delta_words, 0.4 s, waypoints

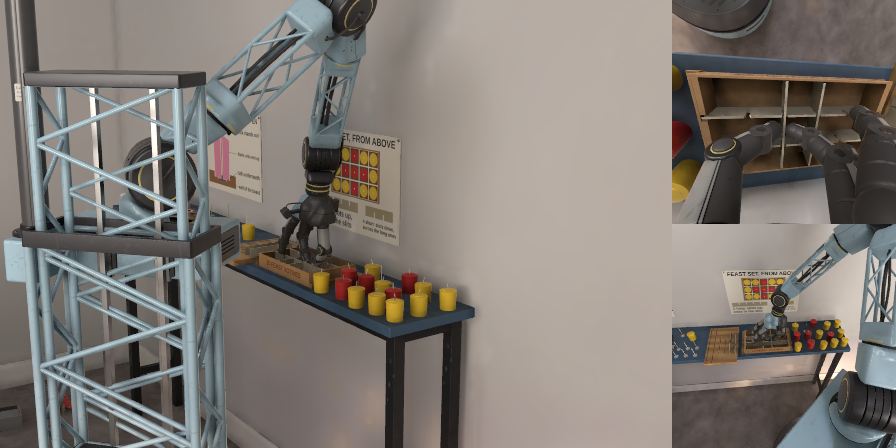R -63 568 2169, -9 99 14, -56 -17 81, 4, tips 0 -15 175, 30 94 177, 0 12 177, -30 95 176. Camera 609, 0 22 98, 100 0 0

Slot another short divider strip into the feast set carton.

R right 1 up 6 tipaway 0 open 4t500499500i500529481m500501500r500528482
